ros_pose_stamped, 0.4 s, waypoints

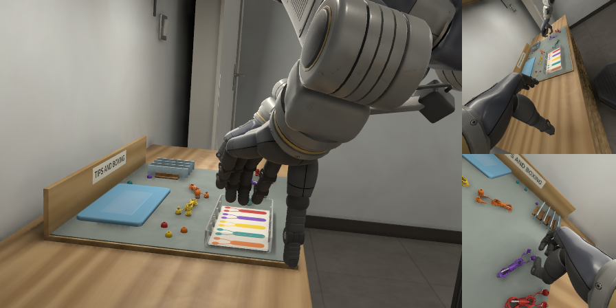R 448 -270 38, 3 1 -100, 100 4 3, 7, tips 18 31 106, 18 63 108, 7 43 74, -10 39 64, -21 39 58. L 349 392 146, 8 -18 -98, -40 89 -20, 96, tips 15 12 123, 21 -106 124, 4 -106 125, -13 -107 122, -28 -104 102. Base. Camera 352 852 313, 10 -97 -21, -99 -11 8
right_pose: {position: {x: 0.4482, y: -0.2704, z: 0.0377}, orientation: {x: 0.691, y: 0.722, z: 0.014, w: 0.010}}
right_gripper: {position: 0.0074}
right_thumb: {thumb_x: 0.0178, thumb_y: 0.0309, thumb_z: 0.1059}
right_index: {index_x: 0.0181, index_y: 0.0632, index_z: 0.1080}
right_middle: {middle_x: 0.0066, middle_y: 0.0434, middle_z: 0.0735}
right_ring: {ring_x: -0.0098, ring_y: 0.0391, ring_z: 0.0640}
right_little: {little_x: -0.0211, little_y: 0.0386, little_z: 0.0576}
left_pose: {position: {x: 0.3490, y: 0.3924, z: 0.1459}, orientation: {x: -0.208, y: 0.973, z: -0.098, w: 0.021}}
left_gripper: {position: 0.0960}
left_thumb: {thumb_x: 0.0151, thumb_y: 0.0120, thumb_z: 0.1231}
left_index: {index_x: 0.0211, index_y: -0.1057, index_z: 0.1242}
left_middle: {middle_x: 0.0040, middle_y: -0.1062, middle_z: 0.1253}
left_ring: {ring_x: -0.0125, ring_y: -0.1069, ring_z: 0.1215}
left_little: {little_x: -0.0281, little_y: -0.1044, little_z: 0.1022}
base: {forward: 0.0000, left: 0.0000, turn_left: 0.000}

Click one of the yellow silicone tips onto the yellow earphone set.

right_pose: {position: {x: 0.4684, y: -0.1562, z: 0.0420}, orientation: {x: 0.534, y: 0.846, z: 0.013, w: 0.006}}
right_gripper: {position: 0.0075}
right_thumb: {thumb_x: 0.0178, thumb_y: 0.0309, thumb_z: 0.1058}
right_index: {index_x: 0.0181, index_y: 0.0633, index_z: 0.1081}
right_middle: {middle_x: 0.0066, middle_y: 0.0433, middle_z: 0.0736}
right_ring: {ring_x: -0.0098, ring_y: 0.0401, ring_z: 0.0650}
right_little: {little_x: -0.0211, little_y: 0.0386, little_z: 0.0593}
left_pose: {position: {x: 0.3492, y: 0.3925, z: 0.1456}, orientation: {x: -0.208, y: 0.973, z: -0.098, w: 0.021}}
base: {forward: -0.0001, left: 0.0000, turn_left: 0.000}
